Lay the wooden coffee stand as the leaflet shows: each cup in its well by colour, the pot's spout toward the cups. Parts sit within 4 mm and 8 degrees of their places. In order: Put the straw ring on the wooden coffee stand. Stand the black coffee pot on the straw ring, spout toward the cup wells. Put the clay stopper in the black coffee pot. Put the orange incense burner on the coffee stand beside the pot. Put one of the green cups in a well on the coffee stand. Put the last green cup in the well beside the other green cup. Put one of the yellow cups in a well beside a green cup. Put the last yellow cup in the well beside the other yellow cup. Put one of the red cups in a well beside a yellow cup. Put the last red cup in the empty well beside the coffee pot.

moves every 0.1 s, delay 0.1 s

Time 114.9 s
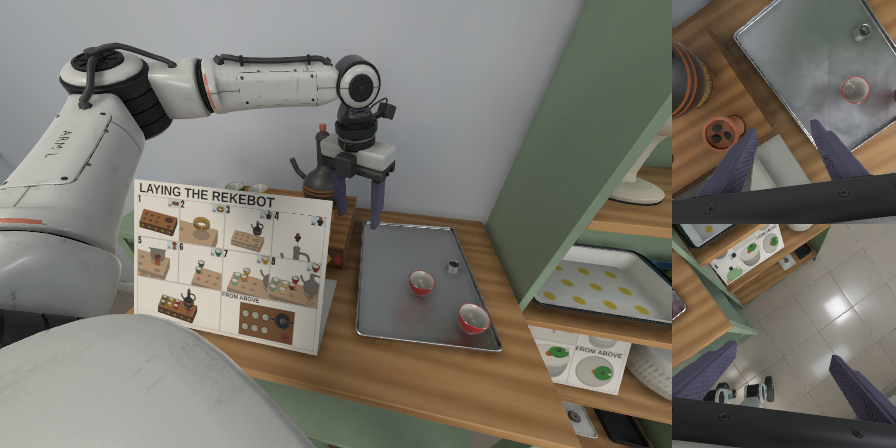C536 R604548236521597515557500418128e604513159 L508580362507599511582500442073e428515337 E540537

L543512472497496501500
L542513472497496501500e543497500
L543513472497496501500e545498497
L543514472497496501500e546502495
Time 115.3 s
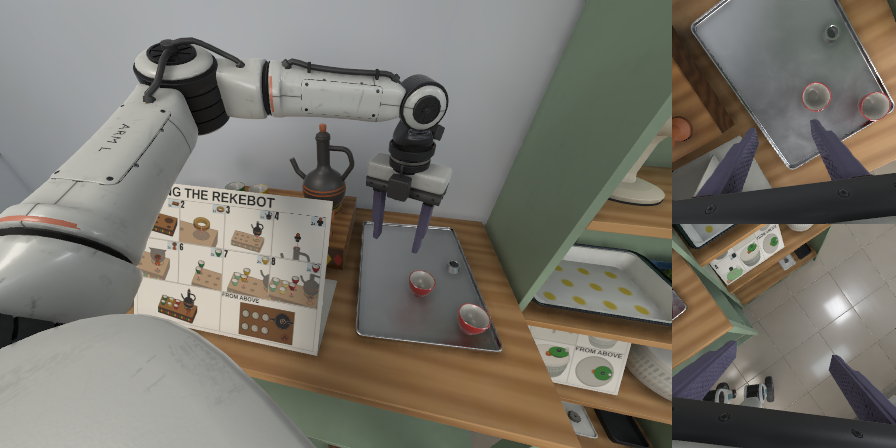C536 R604548236522597515557500418128e604514159 L528586349503600506585500448073e448513338 E540537

L542515472497496501500e545505493
L542516473497497501500e544507490
L541518473497497500500
L540520473498497500500
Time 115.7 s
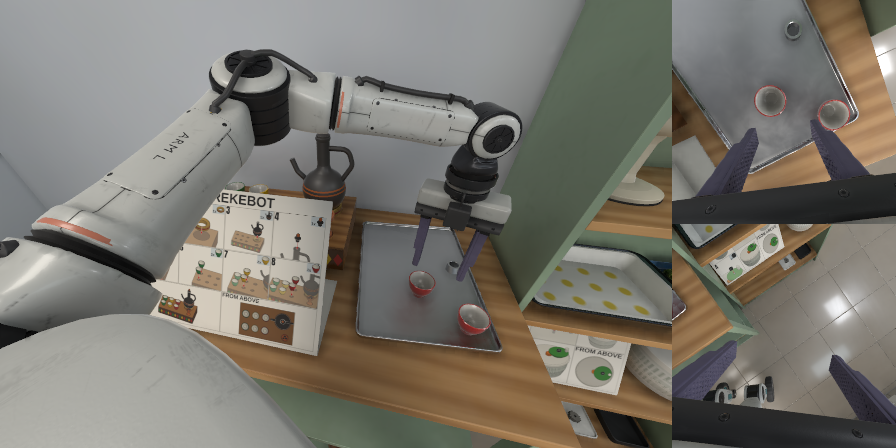C536 R604548236521597515557500418128e604513159 L547593337500600501588500453073e470515335 E540537

L537522476
L532525479
L521524486e523511489
L511520493500500499500e512508494
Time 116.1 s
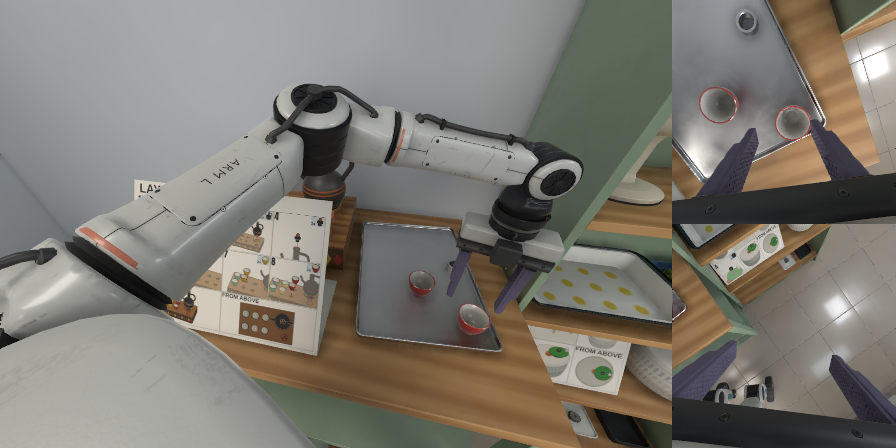C536 R604548236521597515557500418128e604514159 L562604326499600500589500455073e487522328 E540537

L504511498
L501504500
hold
hold
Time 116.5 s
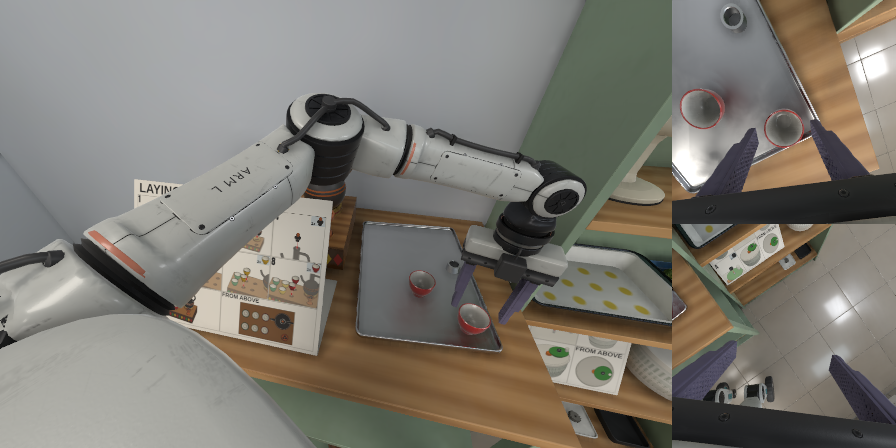C536 R604548236521597515557500418128e604513159 L564608325500600500589500455073e490525327 E540537

L500509500
L500517499
L500519499
L500515500
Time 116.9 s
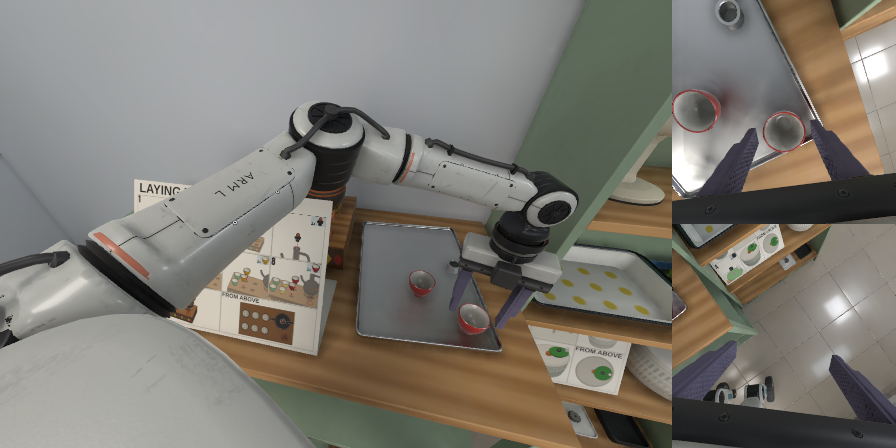C536 R604548236521597515557500418128e604513159 L564612325500600500589500455073e490527327 E540537

L499508500
L500502500
hold
L500500500500500500460
L500500500500500500460
L500500500500500500460
hold
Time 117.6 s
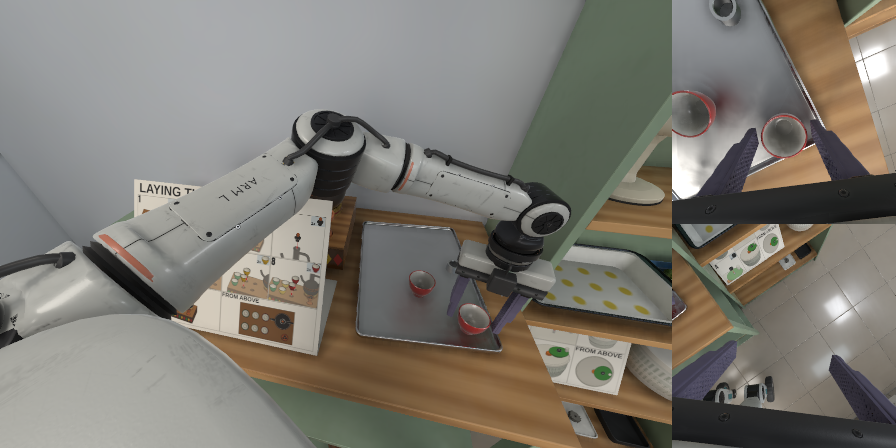C536 R604548236521597515557500418128e604513159 L564616325500600500589500455073e491529327 E540537

L500500500500500500460
L500500500500500500490
L500500500500500500490
L500500500500500500490
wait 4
L500493500
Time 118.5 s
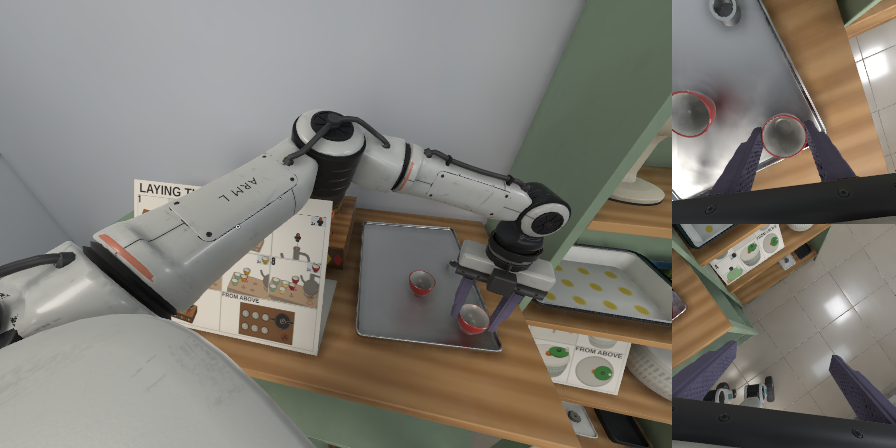C536 R604548236521597515557500418128e604513159 L564616325500600500589500455057e491529327 E540537

L499484501
L492478505
L484476509500501500500
L474473515500502500500e474481512
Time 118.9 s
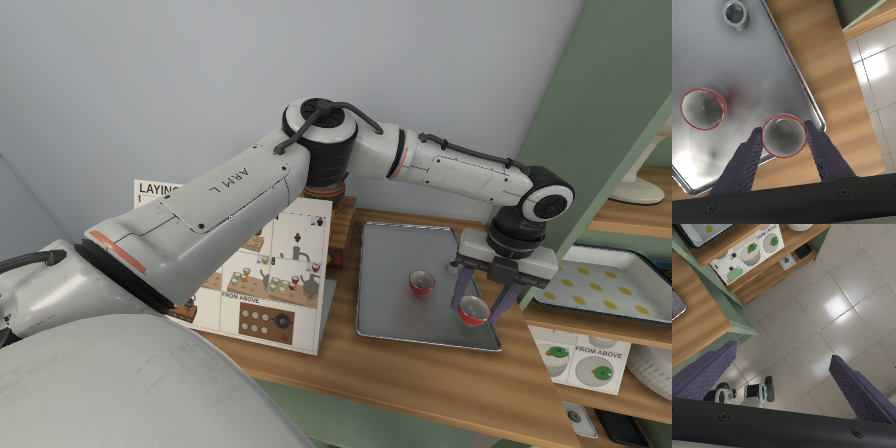C536 R604548236521597515557500418128e604513159 L561608327501600500589499455057e488526328 E540537

L466472520500503501500e467480513
L463473522499504501500e463484513
L462475523499504501500e462487512
L461477524500504501500e462489510
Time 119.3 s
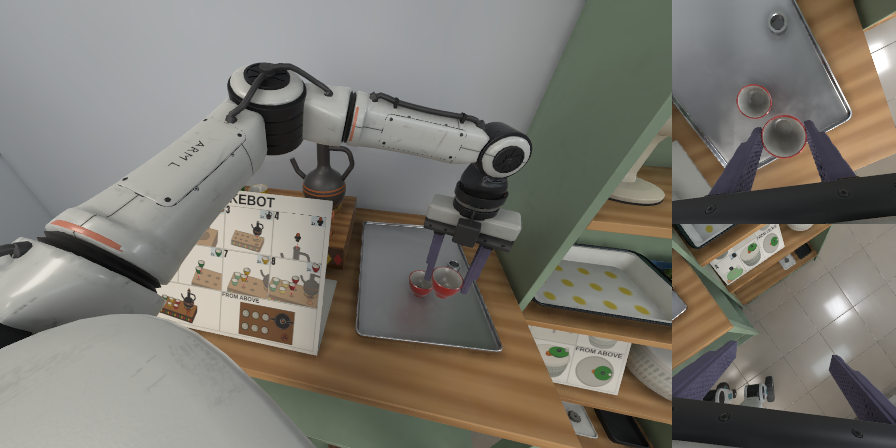C536 R604548236521597515558500418128e604514159 L546596335501600500587499450057e474518334 E540537

L461478524500504501500e462490507
L460479524500504501500
L460480525500504501500
L460481526500505501500
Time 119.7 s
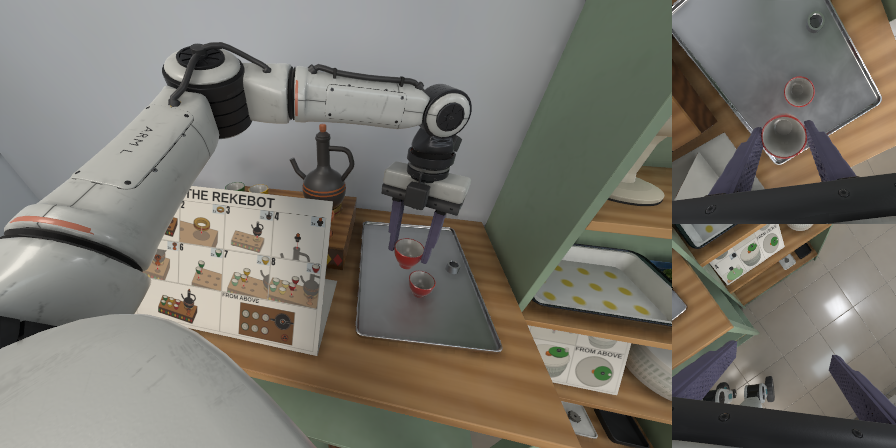C536 R604548236521597515557500418128e604514159 L529587346501600500583499445057e456514338 E540537

L459481526500505501500
L459482525500505500500e466499499
L460482525500505500500e468498497
L460482525500505501500e471500496
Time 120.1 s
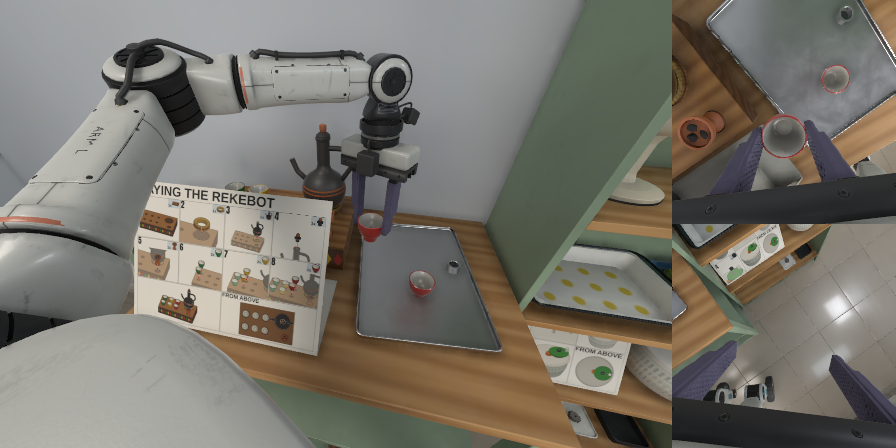C536 R604548236521597515558500418128e604514159 L510578358501600500578499438057e439514338 E540537

L459483526500505501500e473502496
L458487526500504501500e474504496
L457492526501504501500e474506495
L456498525501505501500e475508495
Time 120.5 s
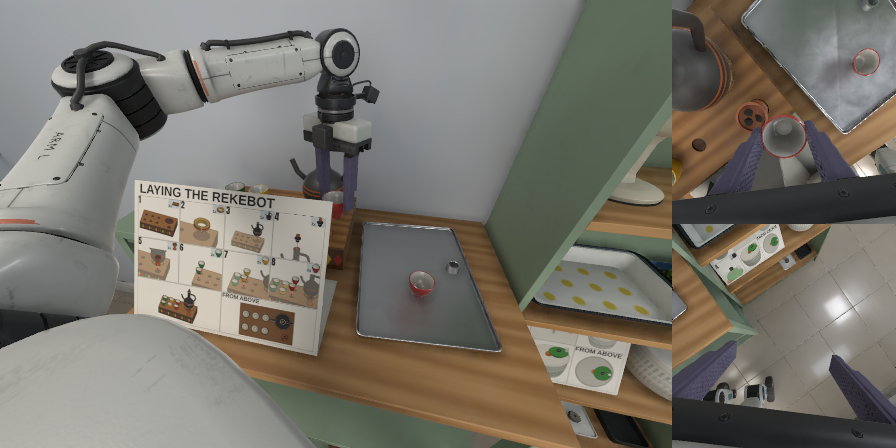C536 R604549236521597515558500418128e604514159 L492572369501600500574499433057e426515336 E540537

L456502525500505501500e477510495
L455507525500504501500e478512495
L456511524500504500500e480511495
L457514523500504500500
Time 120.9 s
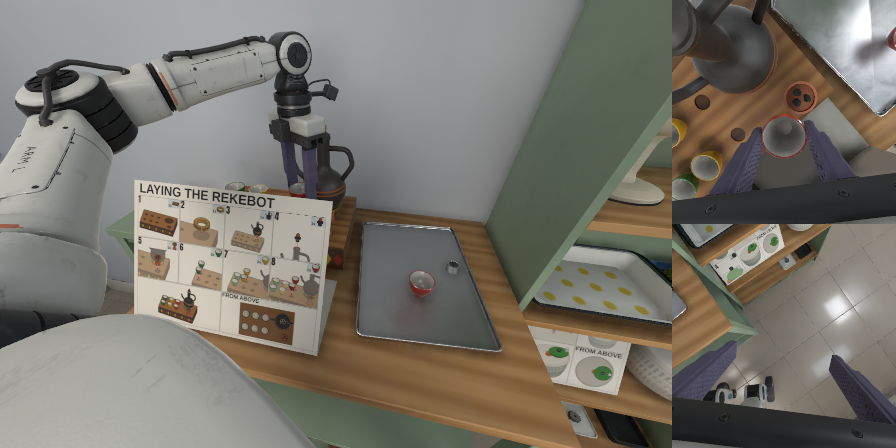C536 R604548236521597515557500418128e604514159 L472574380500600499569499427057e415519334 E540537

L458516523501504501500
L462520521501503501500
L468523518501502500500
L478523512501502500500
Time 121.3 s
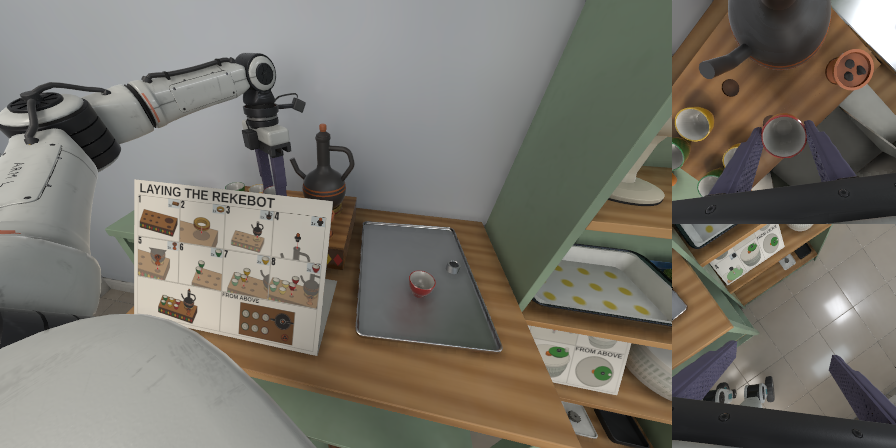C536 R604548236521597515557500418128e604514159 L454582390500600500565499424057e408525332 E540537

L488519506
L496511502
hold
hold
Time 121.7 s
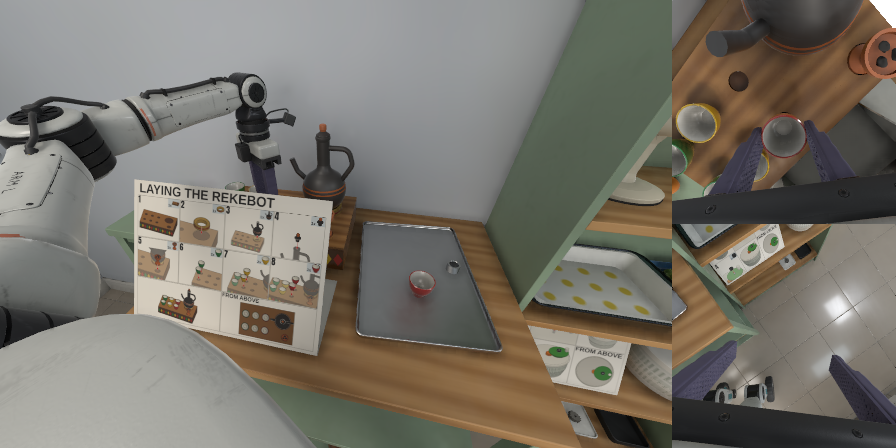C536 R604548236521597515557500418128e604514159 L449589392500600500563500423057e406528331 E540537

hold
L499506499
L498512499
L499514499
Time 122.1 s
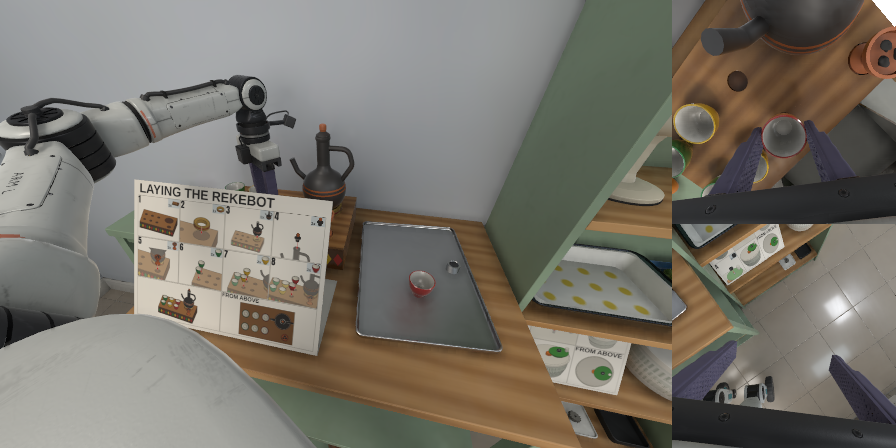C536 R604548236521597515557500418128e604514159 L449590392500600500563500423057e405529331 E540537

L500512500
L500508500
L500506500500500500512
hold
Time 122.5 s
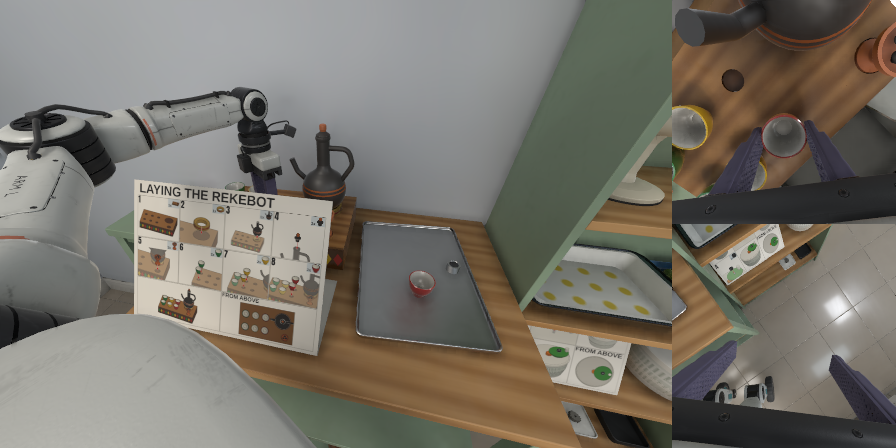C536 R604548236521597515557500418128e604514159 L449595392500600500563500423057e405530331 E540537

hold
hold
hold
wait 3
L500492500
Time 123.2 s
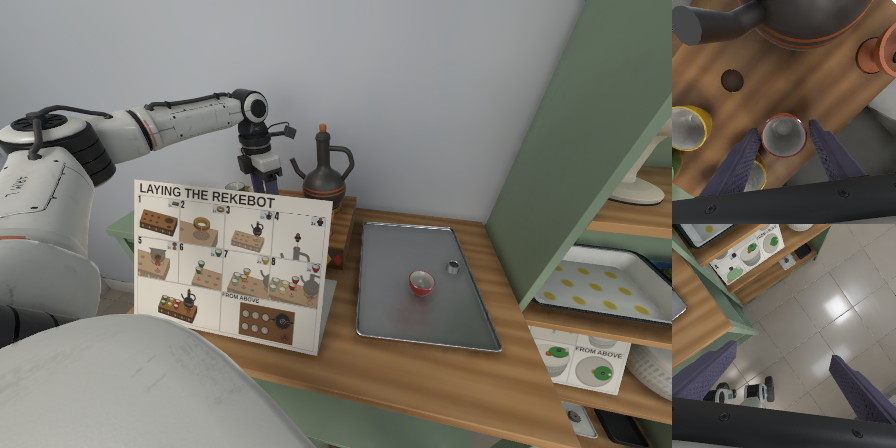C536 R604548236521597515557500418128e604514159 L449596392500600500563500423069e405531331 E540537

L501484500
L505480498e504490501
L510479495
L523479489
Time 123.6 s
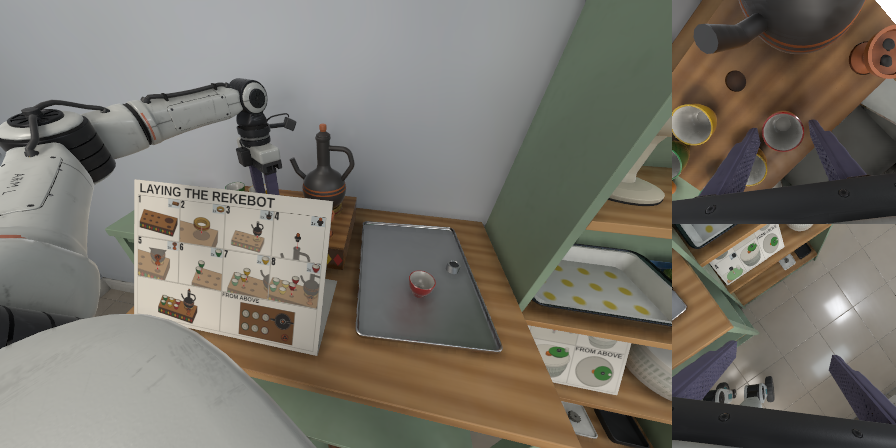C536 R604548236521597515557500418128e604514159 L450590391500600500563500423069e405528331 E540537

L536482484501500499500
L544486480501499498500
L548488478501499498503
L549491478502499497500e515489505
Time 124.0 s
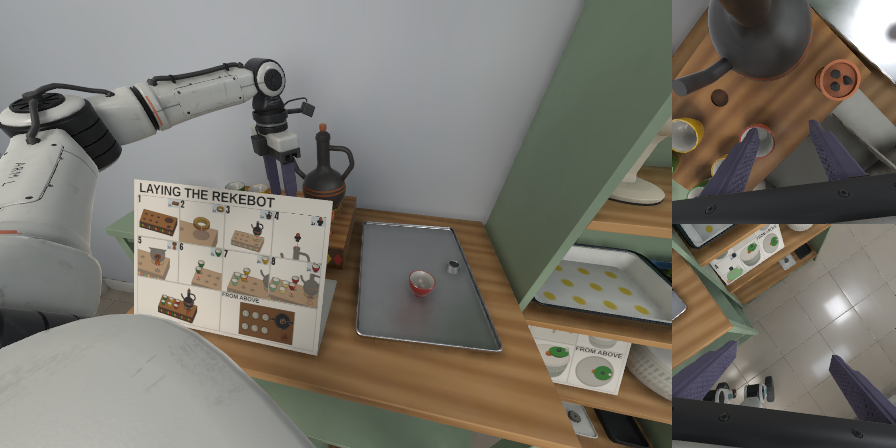C536 R604548236521597515557500418128e604513159 L464581385502600502564500423069e409525332 E540537

L550493478502499496500e517488505
L550497478502499497500e521490506
L550500478502499497500e522492506
L550504478502499496500e524493506
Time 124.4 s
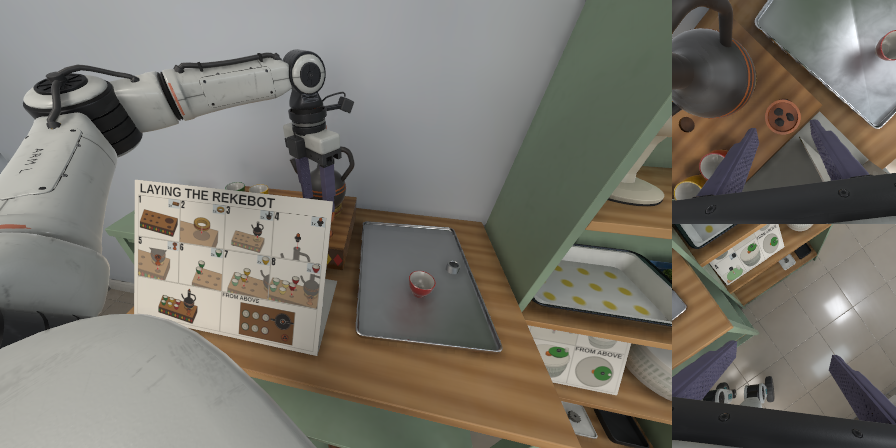C536 R604548236521597515557500418128e604514159 L486579375505600505565501424072e418520335 E540537

L549508478502499496500e526494506
L548513478503499496500e527497506
L548516479503499496500e529497505
L547519479502500496500e531498504
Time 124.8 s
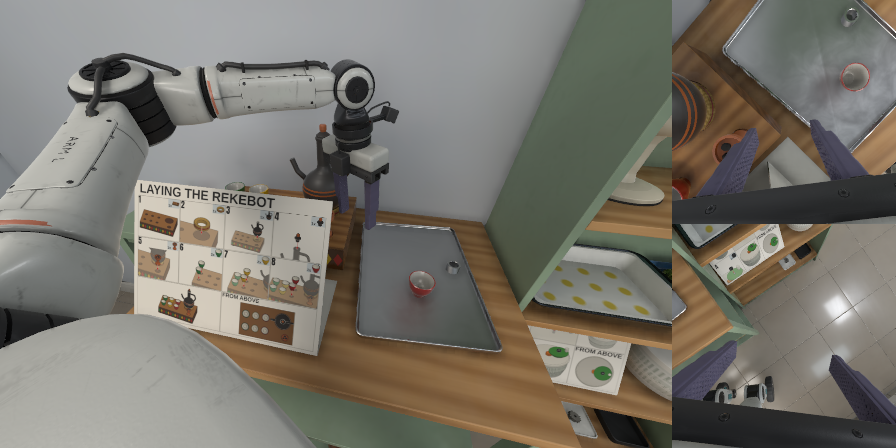C536 R604548236521597515557500418128e604514159 L508582365510599510567501426072e430517338 E540537

L546521479502500496500
L545523480502499497500
L544525480502499497500
L539528482503499497500
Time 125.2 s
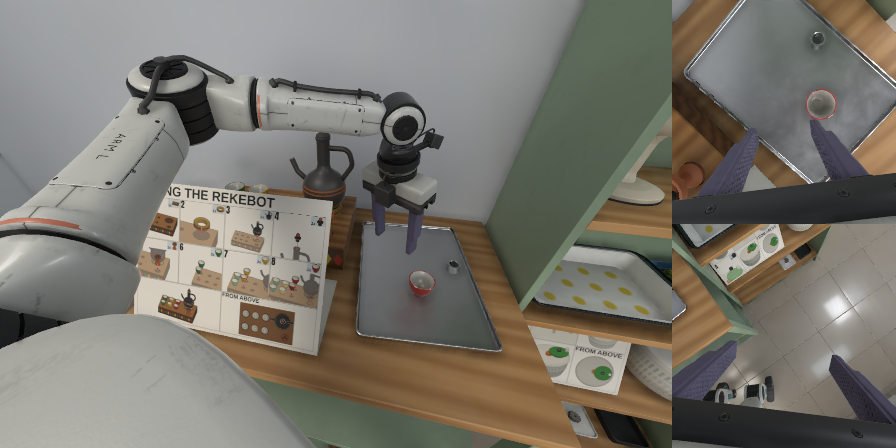C536 R604548236521597515557500418128e604513159 L529591356514598513568500426072e446517340 E540537

L532530485502500497500e530508499
L521528491501500498500
L511523496
L503513499
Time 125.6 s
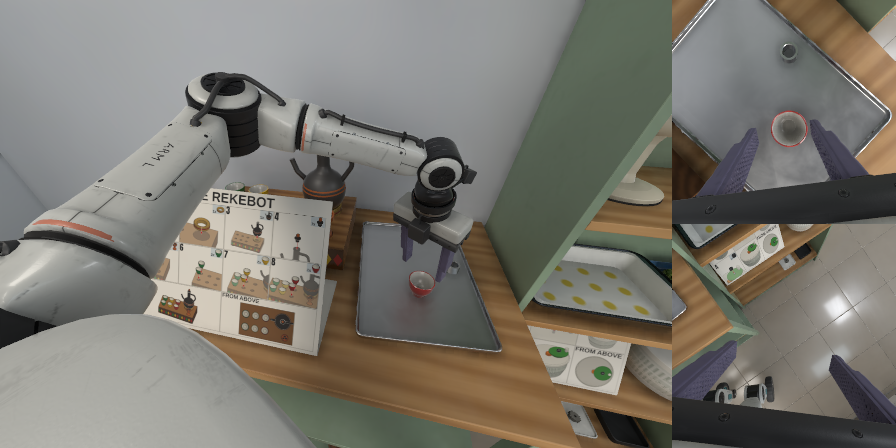C536 R604548236521597515557500418128e604514159 L543604349516597516568500427072e459521339 E540537

L500504500
hold
hold
L500508500
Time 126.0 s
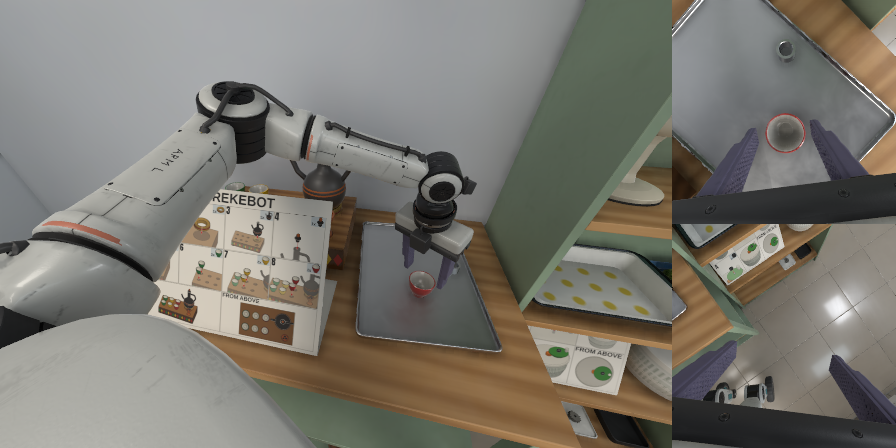C536 R604549236521597515557500418128e604514159 L544608349517597516568500427072e460523340 E540537

L501517499
L501519499
L500515500
L500508501
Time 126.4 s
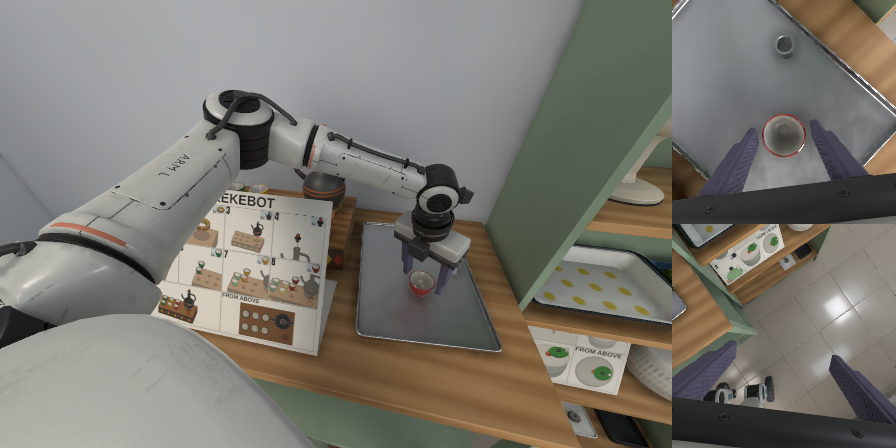C536 R604549236521597515557500418128e604514159 L545614349517597516568500427072e461526340 E540537

L500503500
hold
L500500499500500500460
L500500500500500500460
L500500500500500500460
